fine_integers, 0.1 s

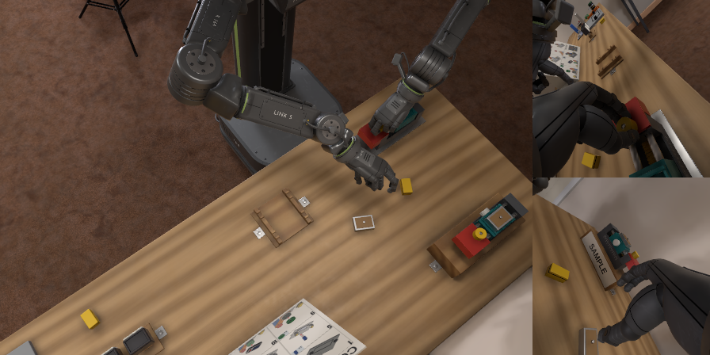R 606 -205 926, 37 0 -93, 80 51 32, 62, tips 12 2 105, 20 76 105, 5 76 105, -9 34 55, -18 32 50. L 487 -71 889, 1 1 -100, -10 100 1, 16, tips 18 -25 104, 21 -54 105, 5 -53 105, -8 -36 47, -18 -35 42. Base. Camera 789 -659 1955, -31 23 -92, 59 80 0
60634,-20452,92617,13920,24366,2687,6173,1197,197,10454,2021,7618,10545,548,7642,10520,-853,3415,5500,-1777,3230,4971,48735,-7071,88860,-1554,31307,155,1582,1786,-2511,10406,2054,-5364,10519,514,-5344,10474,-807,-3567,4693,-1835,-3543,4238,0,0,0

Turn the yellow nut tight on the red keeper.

60712,-20451,92555,13918,24370,2661,6213,1201,197,10453,2023,7600,10546,548,7625,10518,-859,3407,5509,-1744,3236,4974,48887,-7150,88952,6725,30659,27,120,676,-4702,9508,1798,-4185,10119,523,-4517,10075,-819,-3534,4715,-1808,-3547,4233,-5,-7,-1
